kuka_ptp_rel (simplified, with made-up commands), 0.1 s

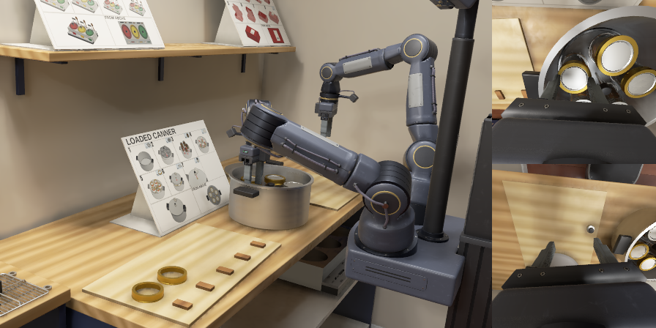R joints -15 14 -29 92 -14 72 -18, 432 -339 231, 0 0 -100, -17 99 0, 76. L joints 12 62 63 83 -68 88 -123, 510 46 127, 0 0 -100, -6 -100 0, 53. Torso joints 536. Base. Camera -241 1505 613, 46 -85 -25, -87 -49 7

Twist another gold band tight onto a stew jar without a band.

L: PTP_REL {A1 -0.37, A2 -1.83, A3 0.37, A4 -1.30, A5 1.87, A6 1.85, A7 1.14}
L: GRIP(81.8)
